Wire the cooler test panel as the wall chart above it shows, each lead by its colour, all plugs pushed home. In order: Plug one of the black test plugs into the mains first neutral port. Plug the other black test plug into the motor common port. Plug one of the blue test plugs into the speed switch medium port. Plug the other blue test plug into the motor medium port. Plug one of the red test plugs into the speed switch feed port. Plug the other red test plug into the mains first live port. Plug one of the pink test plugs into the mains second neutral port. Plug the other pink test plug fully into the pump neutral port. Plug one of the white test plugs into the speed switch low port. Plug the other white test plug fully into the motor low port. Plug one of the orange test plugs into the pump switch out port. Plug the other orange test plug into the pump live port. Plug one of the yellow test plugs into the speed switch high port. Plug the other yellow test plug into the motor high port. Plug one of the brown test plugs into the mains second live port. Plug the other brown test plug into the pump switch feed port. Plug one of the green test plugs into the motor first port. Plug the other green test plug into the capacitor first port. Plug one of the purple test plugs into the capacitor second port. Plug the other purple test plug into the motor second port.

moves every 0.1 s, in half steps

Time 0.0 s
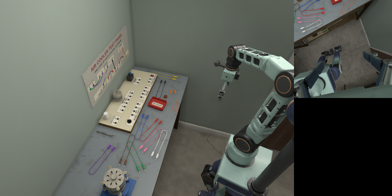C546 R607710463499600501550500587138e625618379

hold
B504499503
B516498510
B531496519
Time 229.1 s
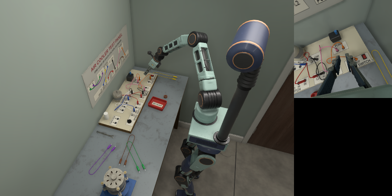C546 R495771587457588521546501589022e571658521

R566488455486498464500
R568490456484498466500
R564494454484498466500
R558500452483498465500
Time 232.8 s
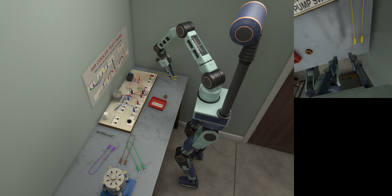C546 R548782592542589483537500593044e558659553

B499470500
B500473500
B500477500
B500481500
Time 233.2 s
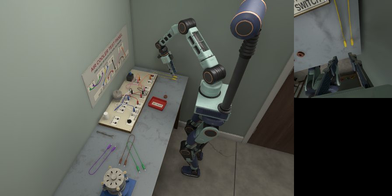C546 R552783603542589483537500593044e562659565

B500486500
B500490500
R500500500 B500495500
hold
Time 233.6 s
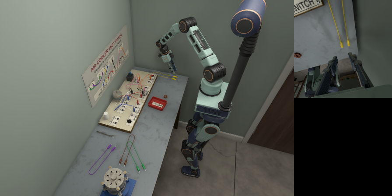C546 R553782606542589483537500593044e563659569

hold
R500506500497500493500
R500514500496500485500
R499524502493500478500
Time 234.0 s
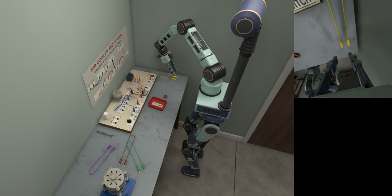C546 R553784606549585481537500593044e561662570

R500526500491500475500
R500528500489500473500
R499528502489498473500
R501528503491498475500
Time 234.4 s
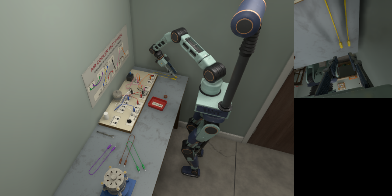C546 R553790606564572475536500593044e552679573

R500526500492500476500
R500520500493500481500
R500514500494500487500
R500508500498500492500
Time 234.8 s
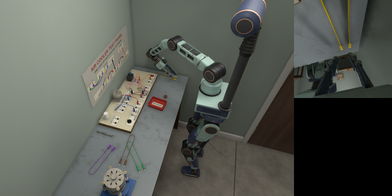C546 R553794606573562471537500593044e547695574

hold
hold
hold
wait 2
R501500503
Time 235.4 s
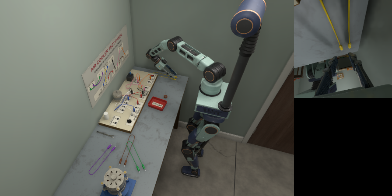C546 R553794606573562471537500593044e546697574

hold
hold
hold
R497512501497500501478
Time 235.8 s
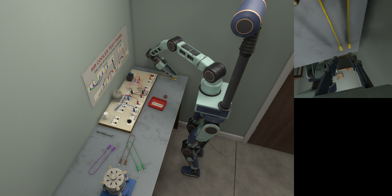C546 R553794606573562471537500593044e547697574

R493526503497502501500
R495532504
R496530502
R500526500
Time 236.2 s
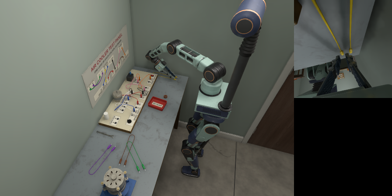C546 R552800607573561470538501593022e546704575

R500520500
R500510500
R500504500
R500502500500500500478
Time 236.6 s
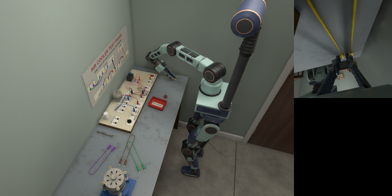C546 R552803607573561470537501593022e546707575

hold
hold
hold
hold
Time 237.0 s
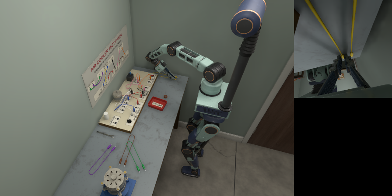C546 R552803607573561470537501593011e546707575

hold
hold
hold
R500476500
R500448500
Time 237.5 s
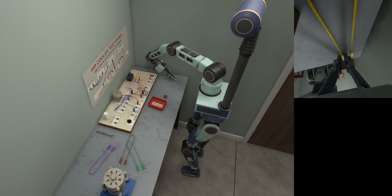C546 R552802607573561470537501593011e546705575

R501422503502498501500
R502410504501496503500
R504402505501494503500
R507398507501492503500
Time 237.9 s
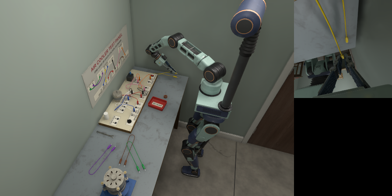C546 R553783608572563473535501594011e548687573

R506394509501490503500
R508394510501488503500
R509394508501488506500e528416476
R511394509501488506500e534420474
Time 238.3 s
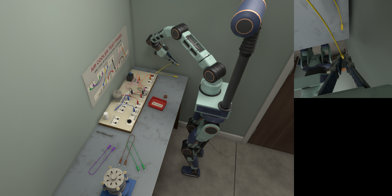C546 R554760610572566480526501596011e553667567

R511394512501488506500
R513396513501488506500
R513394513501486506500
R513392513501486506500
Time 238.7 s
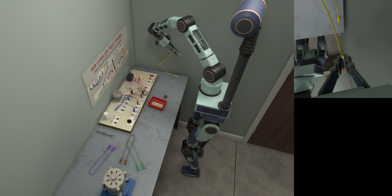C546 R557737612570570488516500599011e560651560

R511394512499486504500
R509394511499486504500
R508392510501486506500
R507392507500486507500
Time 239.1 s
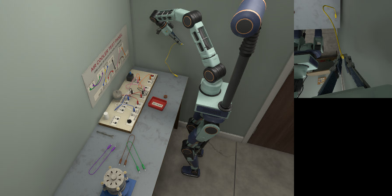C546 R559713615567574496506501600011e567640552

R503396502499486509500
R499400494501486510500
R492418480499488512500
R485440468500492514500
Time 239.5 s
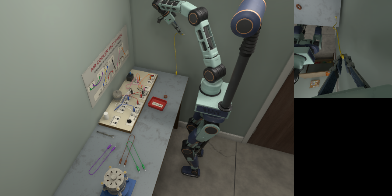C546 R559692613561579502495501600011e573633545

R479468460500496514500
R476490453497498515500
R474498449497500515500
R472500445498502513500
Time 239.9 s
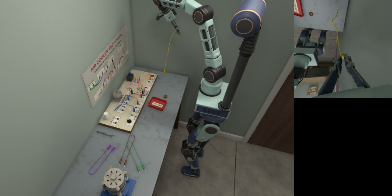C546 R554688603552586503493501600011e578628537

R471500442499502512500
R470500440499500509500
R473500443
R475500450
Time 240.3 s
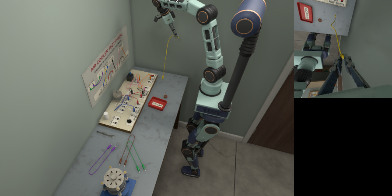C546 R548688591546589503493500600011e581624530

R477500456
R478500457
R484500466
R488500478
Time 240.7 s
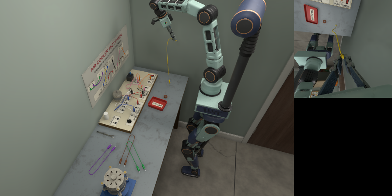C546 R543688581546589503493500600011e581623527

R495500489
hold
hold
hold
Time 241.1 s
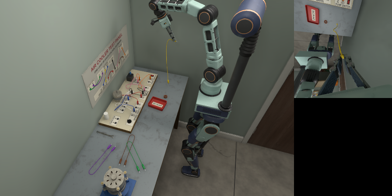C546 R543688580546589503493501600011e581623526

hold
R498524499501500503500
R494548494499500504500
R480564480500500507500
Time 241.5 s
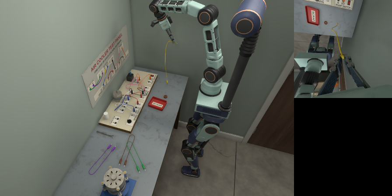C546 R542693580545589502493501600011e581623526

R462570463501498510500
R446562445499498512500
R436550434498498513500
R433546431498500513500
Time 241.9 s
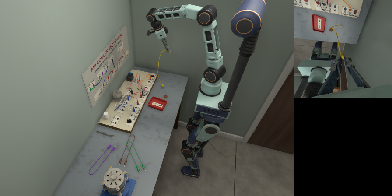C546 R531706569538592503492501600011e580623525

R433548434498500513500
R434554437497500515500e486504503
R434556437497498515500
R437556439498498513500
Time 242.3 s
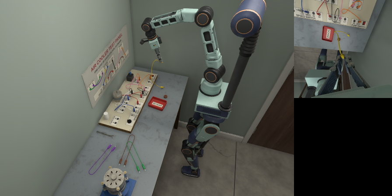C546 R517718555529596502491501600011e575624525

R436558438500500514500
R437560439499500516500
R441564441497498515500
R441566444497498515500
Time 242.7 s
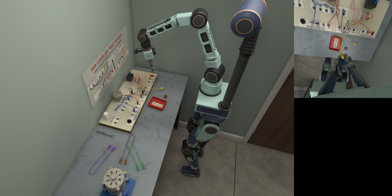C546 R504731541520598501491501600011e569627525

R441570444499500516500
R443570448498500518500
R443572448497498522500
R447570453497498527500
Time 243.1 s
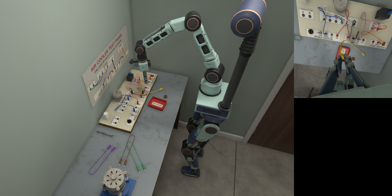C546 R491747530507600500490501599011e561631525

R452566456497500534500
R461552465496500538500
R470542473496500538500
R479532481495500537500
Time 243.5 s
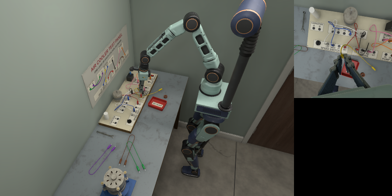C546 R482759521482598498490501599011e560631524

R481528485495500537500
R481526485496500538500
R481530485497500537500
R482542483496500536500
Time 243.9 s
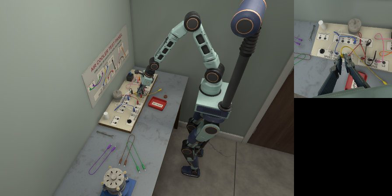C546 R478765518456590495489501599011e560631524

R484556487495500533500
R489570491498500525500
R493574496500500514500
R497564498500500507500
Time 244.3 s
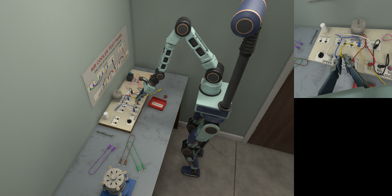C546 R476780516440580493489501599011e547641527

R499546502499500504500
R500524500
hold
hold
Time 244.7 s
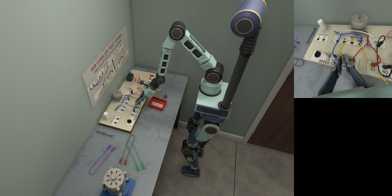C546 R475786516439579493489501599011e542647528

hold
hold
R502506501
R502512501503500499500
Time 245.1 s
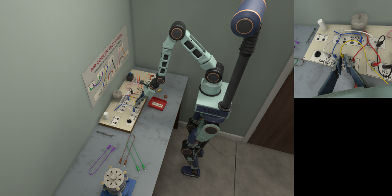C546 R475786516439579493489501599011e542647528

R501514503
R500514500
R500512500
R500510500
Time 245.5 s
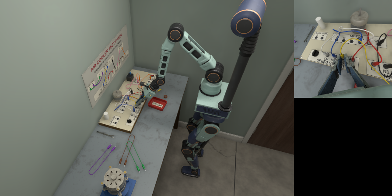C546 R475789516439579494489499599011e539649527

R500510500501500498500
R500510500
R501512503
R501512503
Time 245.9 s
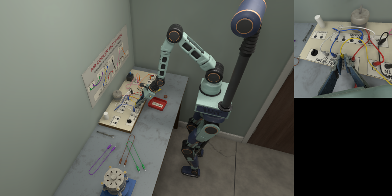C546 R475791516439579494489499599011e538651527

hold
hold
hold
hold
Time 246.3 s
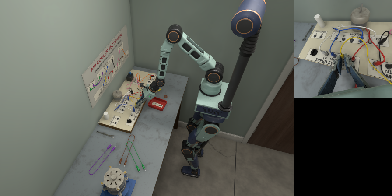C546 R475792516439579494489499599011e537651528

R501506503
R501510503
R503516502
R503520502
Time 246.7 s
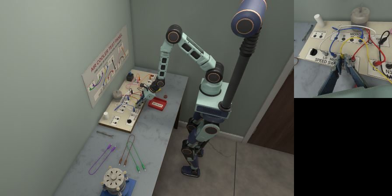C546 R476793516439579494489499599011e537652528

R505522503
R505520503
R505524503501500496500
R505526503
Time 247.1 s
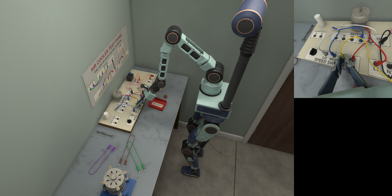C546 R476794516437577494488499599011e536654528

hold
R502526504
hold
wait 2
R502522504
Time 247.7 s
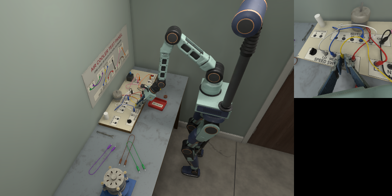C546 R476794516437577493488499599011e535654528

R502514504
R501504503
R501500503
R501496503
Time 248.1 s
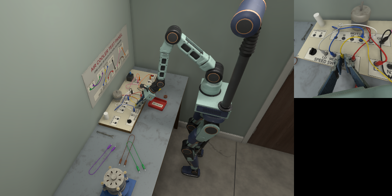C546 R475794516439579494488499599011e536653528

hold
R501496503
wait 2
R501496503500500500511
hold
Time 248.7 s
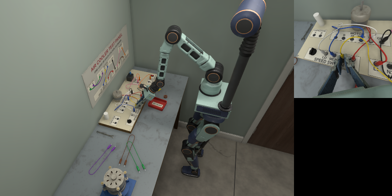C546 R475794516440579493488499599011e536653528

hold
hold
R502488501
R506464502
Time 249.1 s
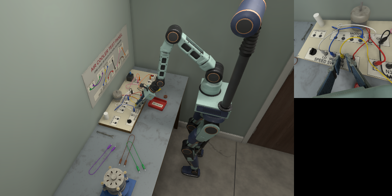C546 R476792516439579494488499599022e537651528

R513442502
R519428501
R530428491502498494500
R547438473503494485500
